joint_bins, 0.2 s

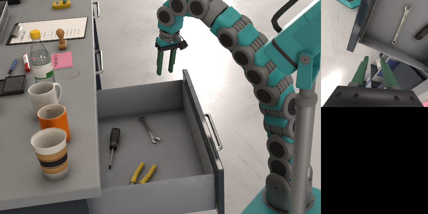R joints 10 4 -7 10 16 37 26, 529 53 162, 20 1 -98, 39 92 9, 36. Torso joints 189. Camera -539 1345 1044, 55 -65 -53, -79 -61 -7

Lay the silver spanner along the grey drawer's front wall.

120 128 124 127 139 128 152 116 128
